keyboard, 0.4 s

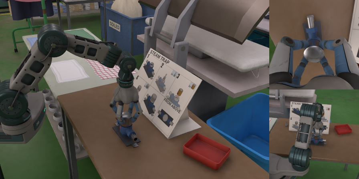R -26 700 1000, 0 100 0, 91 0 -42, 46, tips 0 -33 156, 32 0 157, 0 33 157, -33 0 157. Base. Camera 799, 1 49 87, 100 -2 0

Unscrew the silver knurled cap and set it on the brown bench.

> r1 q47 x15
